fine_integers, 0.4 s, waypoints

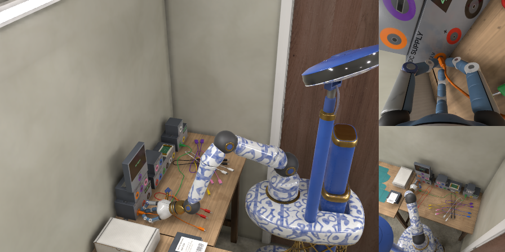R 678 212 875, 91 -10 -39, -39 4 -92, 18, tips 0 -16 146, 15 8 147, -16 9 147. Base. Camera 139 1453 2189, 20 -82 -54, -98 -21 -4
67765,21151,87486,-14335,15924,-10543,1843,0,-1625,14631,1478,838,14698,-1603,904,14747,0,0,0

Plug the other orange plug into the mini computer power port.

62773,21926,91682,-18886,13721,-10286,2268,0,-1921,14629,1676,946,14598,-1722,964,14704,-12,7,3
